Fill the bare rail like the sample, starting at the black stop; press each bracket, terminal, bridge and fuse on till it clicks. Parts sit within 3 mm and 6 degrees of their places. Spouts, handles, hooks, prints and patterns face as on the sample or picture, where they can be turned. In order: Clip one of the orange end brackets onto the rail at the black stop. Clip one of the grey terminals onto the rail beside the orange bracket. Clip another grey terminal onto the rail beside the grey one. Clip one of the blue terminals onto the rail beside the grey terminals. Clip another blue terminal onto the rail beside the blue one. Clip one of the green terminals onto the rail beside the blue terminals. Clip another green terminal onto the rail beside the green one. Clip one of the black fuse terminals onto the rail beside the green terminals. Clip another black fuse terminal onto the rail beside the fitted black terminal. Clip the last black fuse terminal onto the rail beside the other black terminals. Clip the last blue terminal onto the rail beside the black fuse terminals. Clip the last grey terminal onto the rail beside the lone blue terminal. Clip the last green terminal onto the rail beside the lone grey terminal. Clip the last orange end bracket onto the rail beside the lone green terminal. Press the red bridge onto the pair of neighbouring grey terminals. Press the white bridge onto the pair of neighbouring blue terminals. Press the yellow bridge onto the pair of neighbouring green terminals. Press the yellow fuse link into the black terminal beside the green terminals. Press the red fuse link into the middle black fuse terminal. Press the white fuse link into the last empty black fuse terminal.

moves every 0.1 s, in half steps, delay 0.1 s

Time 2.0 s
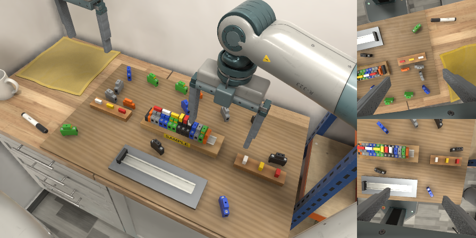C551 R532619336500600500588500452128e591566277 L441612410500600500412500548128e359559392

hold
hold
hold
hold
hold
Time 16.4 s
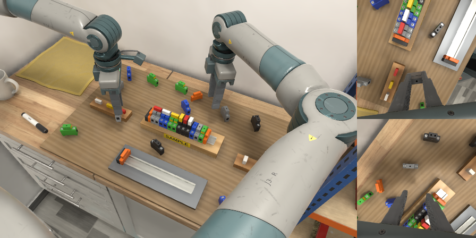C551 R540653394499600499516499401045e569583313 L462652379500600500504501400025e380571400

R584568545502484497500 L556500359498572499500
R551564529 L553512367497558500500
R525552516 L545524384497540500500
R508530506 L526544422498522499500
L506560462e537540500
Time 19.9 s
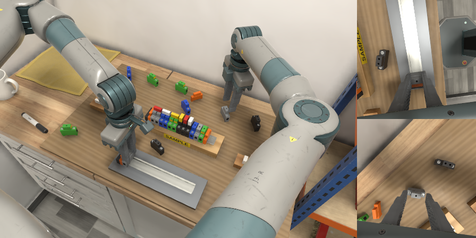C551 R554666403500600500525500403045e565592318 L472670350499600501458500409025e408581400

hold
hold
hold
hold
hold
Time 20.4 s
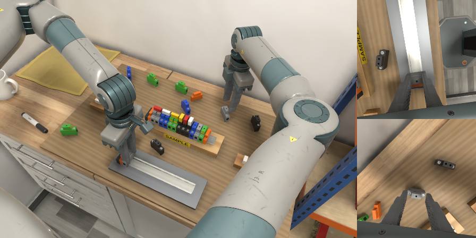C551 R555666403500600500525500403045e565592318 L472670350499600500458500409025e408581400

L500498497498500499500
L500496497
hold
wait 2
R498512496 L501498498498500499513
R496528495 L501500498
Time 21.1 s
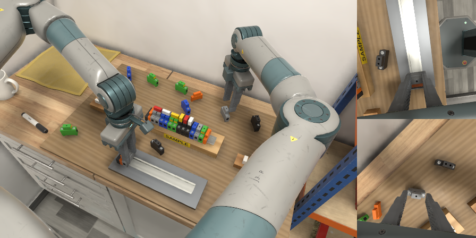C551 R555666403500600500525500403045e566592318 L472670350500600500458500409025e408581400

R496540495
R498538496 L498496499
R498526499 L497482498
R498512499500500500460 L498464503500500500506
R498504499500500500460 L495452526500498500500
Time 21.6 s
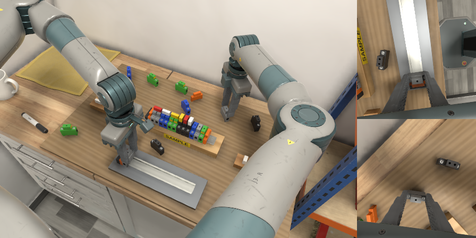C551 R555673403500600500525500403045e565596318 L472669350500600500458500409038e408581400

R500500497500500500460 L491450558500496500500
R500500497500500500490 L486462602500488500500
R498496496500500500490 L482478634500482500500e414492505
R497486498500500500490 L479490654502476501500e416502505
R497466498500502500500 L478494659502474501500e429504501
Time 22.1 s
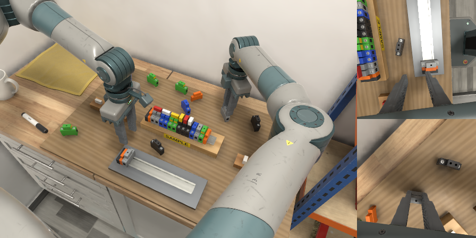C551 R554674403500600500525500403025e565596318 L470661365500600499464499407044e395576401

R495434494500504500500 L478496659502472501500e442512501
R487404488500508500500 L478496659503472500500e453512499
R471380476500514500500 L478496659503472500500e470512500
R452374461500522500500 L479496657503472500500e484514501
R428386443500528500500 L481496658503470500500e503514502
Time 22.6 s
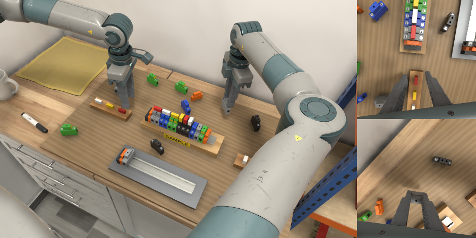C551 R552659401500600500521500402025e567588316 L466660401500600499483499401044e382577401

R409406429499530502500 L481498658503470500500e513514502
R391432418499530502500 L481498658503472500500
R382454411499530502500 L481502658503474500500
R377476407499530502500 L482514647502478501500
R374492405498532503500 L485526626503484502500
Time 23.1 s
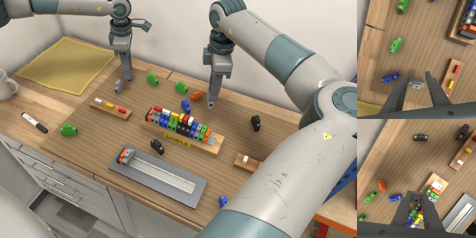C551 R533640387501600501499501400025e572575310 L461660436500600499505499400044e383580401

R374506405498532503500e490486507 L489534587
R374514405498532503500 L495536549504496501500
R375522403499530502500 L498524519
R375526406499530502500 L502512504
R377534407499528502500
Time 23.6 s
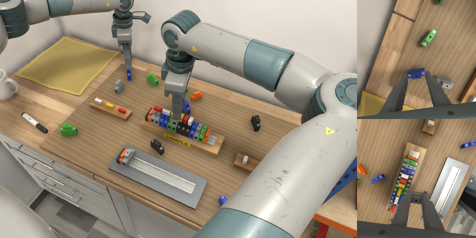C551 R506641367501600501476501403025e570571311 L458666455500600499513499401044e392587402

R382544411499526502500
R396560422499520502500
R417574437499514502500
R444582461e465548536
R466580482
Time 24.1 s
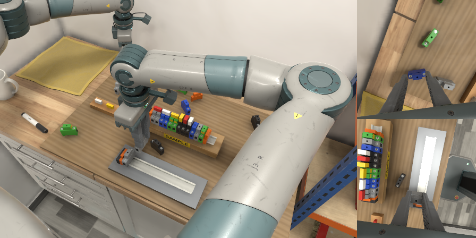C551 R482652349501600501459501409025e560574320 L459667455500600500513500401044e392587402

R482566497
R490550500
R494528501
hold
hold
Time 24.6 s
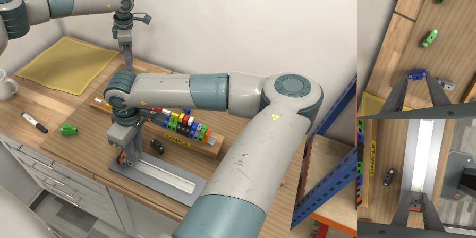C551 R477666347500600500458500409025e557583324 L459667455500600500513500401044e392587402

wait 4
R502498497 L501496496
hold
hold
L501496496
hold
hold
R500500497
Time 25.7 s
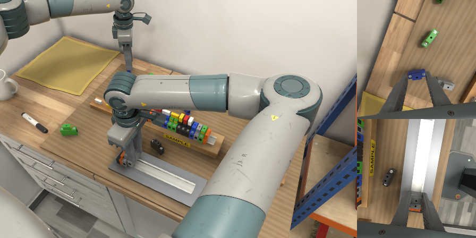C551 R477667348500600500458500409025e557583324 L459667455500600500513500401044e392587402

R497504498
R492506497
R494510498
R497510498
R500512497
R501512498
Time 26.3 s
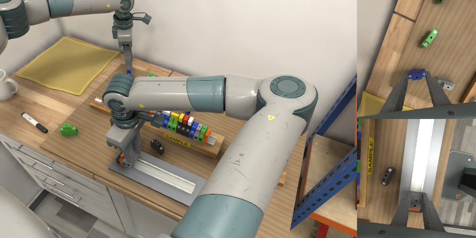C551 R476668348500600500458500409025e556585325 L459667455500600500513500401044e392587402

R501512498
R501512496
R501516496
R501520496
R502524497
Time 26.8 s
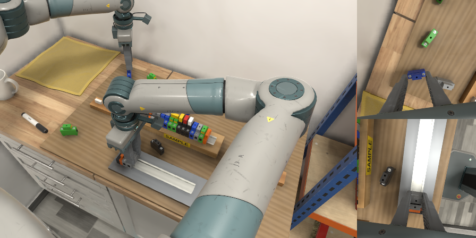C551 R476670348500600501458501409025e556586325 L459666455500600500513500401044e392587402

R502530497
R502534497
R501500498500500500500
hold
hold
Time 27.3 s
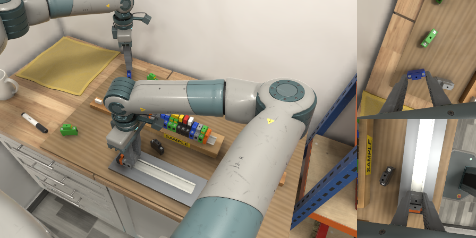C551 R476670348500600501458501409025e556587325 L459666454500600500513500401044e393587402

hold
hold
hold
R501496496498500499500
hold
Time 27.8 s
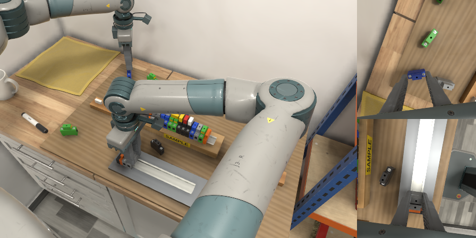C551 R476670348500600501458501409025e556587325 L459666455500600500513500401044e392587402

R501494496
hold
hold
R501498496498500499513
L501500496
L498512496
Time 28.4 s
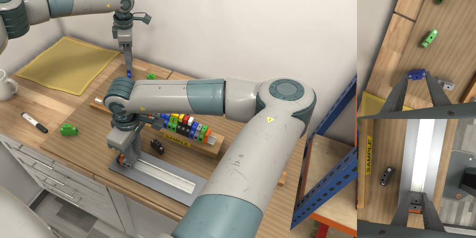C551 R476670348500600501458501409025e556587325 L459667455500600500513500401044e392587402

R502496497 L496526495
R501484498 L496536495
R503468500500500500506 L498534496
R508444509500496500500 L500524497
R519428524500492500500 L500512497500500500460
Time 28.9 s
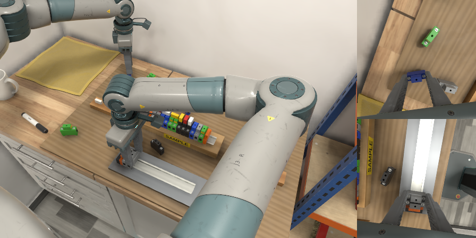C551 R476668348500600500458500409044e556585325 L458672455500600499513500401044e392590402

R541426556500480500500 L501504496500500500460
R562434584500468500500 L501500496500500500461
R578450606500458500500
R585460617500452500500 L501496496
R587470621500450500500e501498498 L501484496
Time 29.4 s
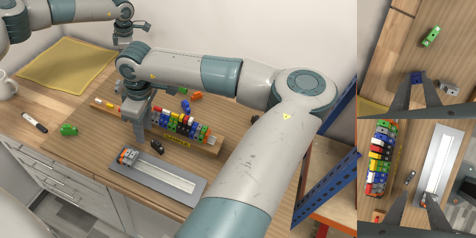C551 R485654361500600500474500403044e560578321 L458674454500600500513500401025e392591402

R589476622503448500500 L500464493
R589486622503448500500 L504430481500502500500
R589496622503448500500 L509404462500506500500
R587516621503450500500 L517394428500512500500
R583536613502452497500 L522402394500518500500
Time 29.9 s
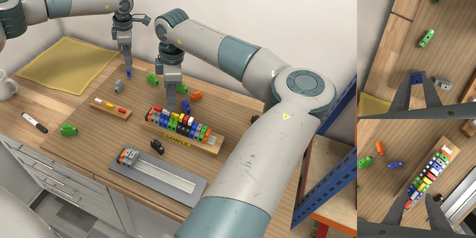C551 R504649389499600499513499401044e558579323 L459664452500600500511500401025e390585402

R569564592502460497500 L528424366500522500500
R548580566502470497500 L534444352499524502500e485458494
R530576537504482498500 L534464345497524500500e498470496
R514558515 L536478339497526500500e508474496
R505532504 L536490336497526500500
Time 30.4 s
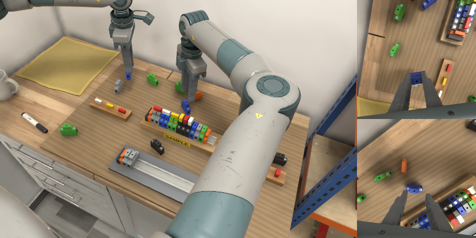C551 R518662408500600499539499408044e550589329 L465649425500600501496501400025e383574401

L536496336497526500500
L536502339497524500500
L536508339497524500500
L537512338497524500500
L537512338497524500500e581494496
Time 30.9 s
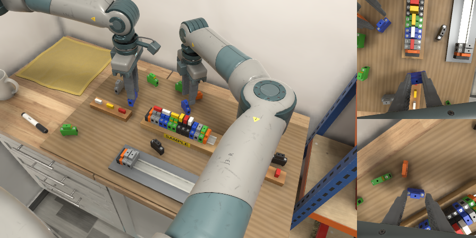C551 R518666409500600500540500408044e550591329 L473648391500600501477501403025e389571400

L537512338497524500500e592492491
L536514339497522500500e602494487
L532522348497518500500
L528534366498512499500
L514552408
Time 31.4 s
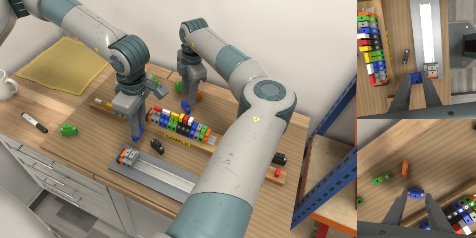C551 R518666409500600500540500408044e550591329 L480652357499600500461500408025e409569398

L502566451
L492564484
R498498499 L488552499
L492530501500500500500
hold
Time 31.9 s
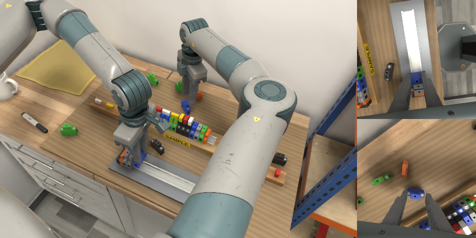C551 R518666409500600500540500408044e550591329 L481664345500600500458500409025e418577397

hold
hold
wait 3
L498498499
hold
hold
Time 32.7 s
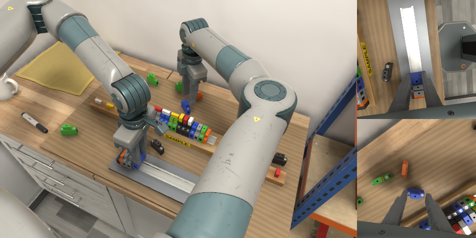C551 R518666409500600500540500408044e550591329 L481666345500600500458500409025e418578398

L497500500
L494502501
L492506504
L490508503
L492510501
L496510499e496504502
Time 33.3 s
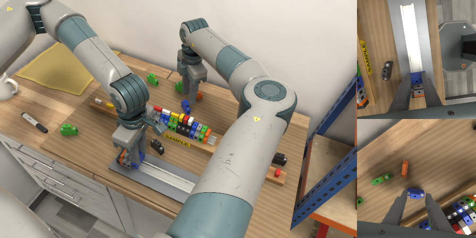C551 R518666409500600500540500408044e550591329 L480667346500600500458500409025e417579398

L498512499
L500512497
L500512497
L498514499
L500514500
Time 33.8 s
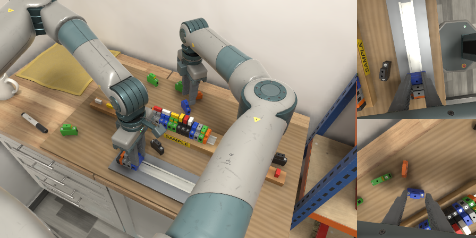C551 R518666409500600500540500408044e550591329 L479670346500600499458499409025e417580398

L500516500
L500522500
L500526500
L500532500
L500500500
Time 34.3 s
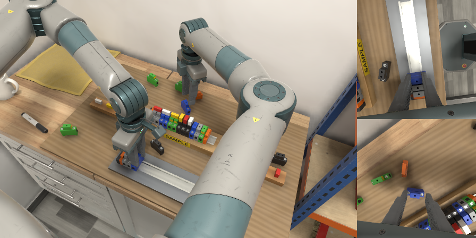C551 R518666409500600500540500408044e550591329 L479670346500600500458500409025e417581398

hold
hold
hold
hold
hold
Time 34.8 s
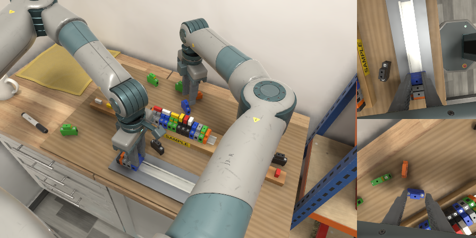C551 R518666409500600500540500408044e550591329 L479670346500600500458500409025e417581398

L500496500
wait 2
R496514499 L500498500500500500513
R494530501500498500500 L500500500
R494540501 L500498500
R497538500 L500496497
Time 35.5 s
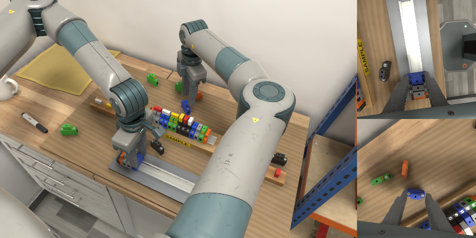C551 R518668409500600500540500409044e549592330 L479670346500600500458500409038e417581398

R498526499 L500482497
R500514497500500500460 L497466498500500500506
R498504496500500500460 L481450506
R498500496500500500460 L457440518
R497500498500500500490 L421444535e394462515
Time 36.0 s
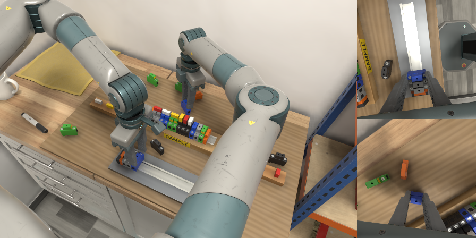C551 R518674409500600500541500409025e548596330 L478666347500600500458500409044e415578398

R497498498500500500490 L390454550e359472514
R497486498500500500490 L368464559e330484510
R497468498 L360468563e317488497
R499436494500504500500 L360470563
R497408488500510500500 L363470559
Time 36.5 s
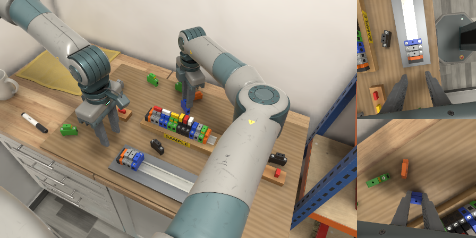C551 R517672409500600500541500409025e548595330 L456656358500600500458500409044e384572400

R492380477500522500500 L373476555
R483370460500532500500 L387484550e352518456
R472378434500540500500 L418500536e394514465
R460398410500544500500 L449510521e437514477
R453434387499544502500 L476510509
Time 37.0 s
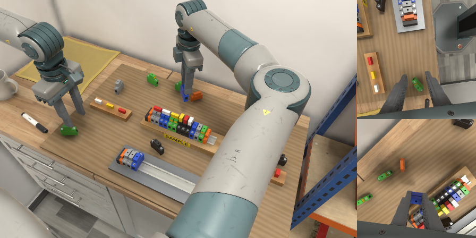C551 R514648404501600501524500403025e553581327 L429652370501600499458500409044e348574392

R446468372499544502500
R439498364499544502500
R436516362499544502500e537492468 L501500498
R435524361498544503500e530496473
R436528362498544503500e519496482
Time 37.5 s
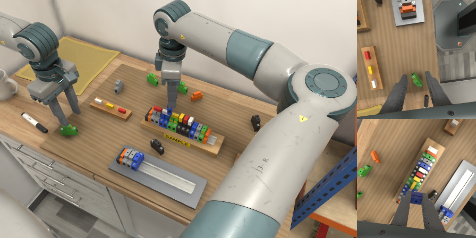C551 R502641377501600502491502400025e563573317 L426653371500600500458500409044e344575391

R436532362496542502500
R440536367496540502500
R448554386499530502500
R461572413499520502500
R471582448
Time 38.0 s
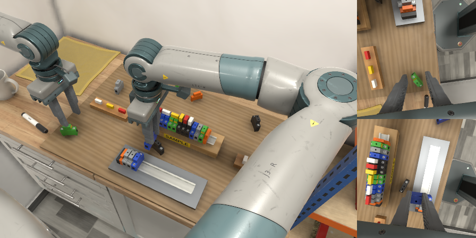C551 R489649349501600501461501408025e566573315 L426653371500600500458500409044e344575391

R478580479
R485564496
R490548500e492528511
R494526501e495516506
Re495506504
